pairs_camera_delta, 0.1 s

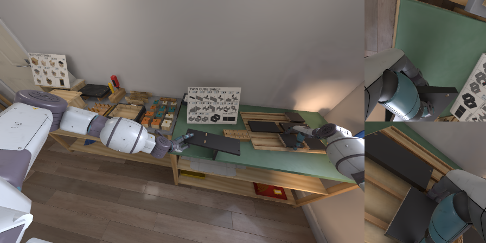R 776 134 870, 1 70 71, 8 -71 70, 106, tips 22 -6 154, 29 121 156, 6 120 155. L 54 104 788, 80 -42 43, 0 -71 -70, 10, tips 21 -37 155, 30 -67 154, 6 -68 153. Base. Camera 753, 0 -71 -71

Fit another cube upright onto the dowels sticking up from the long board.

R: position x=-1 y=-21 z=-23 rotation rx=+0.0 ry=+0.2 rz=-0.2 grip=-16 thumb thumb_x=+1 thumb_y=+45 thumb_z=+2 index index_x=+0 index_y=-24 index_z=+3 middle middle_x=+0 middle_y=-17 middle_z=+0 | L: position x=+0 y=+0 z=+0 grip=-10 thumb thumb_x=+1 thumb_y=-17 thumb_z=-4 index index_x=-1 index_y=+11 index_z=-4 middle middle_x=+0 middle_y=+5 middle_z=-2 | base forward=+0 left=+0 turn_left=+0.0
